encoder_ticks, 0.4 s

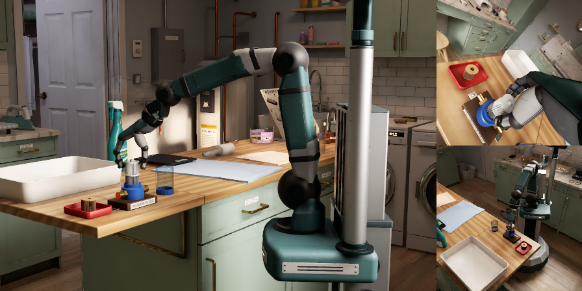R joints 16 -1 112 32 0, 536 -117 122, 0 0 -100, 96 -27 0, 55, tips 15 12 124, 21 82 126, 4 82 126. Torso joints 479. Base. Camera 187 1521 425, 6 -99 -15, -100 -6 0
2225,2038,3320,2414,2049,55,15,12,124,21,82,126,4,82,126,479,0,0,2048

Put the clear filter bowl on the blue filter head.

2225,2032,3303,2438,2050,76,15,0,124,21,94,126,4,94,126,479,0,0,2048
